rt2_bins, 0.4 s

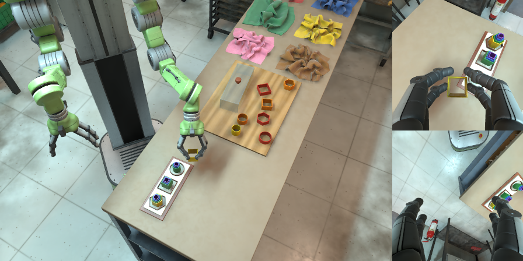R 469 -210 274, 11 0 -99, 15 99 1, 126, tips 18 -74 147, 18 74 147, -18 74 147, -18 -74 147. L 574 183 120, 51 -19 -84, -35 -94 0, 17, tips 18 18 145, 18 -15 143, -18 -26 146, -18 26 146. Base. Camera 1213 -29 1237, -54 19 -82, 37 93 -2

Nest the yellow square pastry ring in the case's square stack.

0 128 128 128 128 128 128 0 128 128 128 128 128 128 128 128 128 128 128 128 148 64 130 127 127 70 221 128 128 128 128 128 128 128 128 128 128 128 128 128 128 128
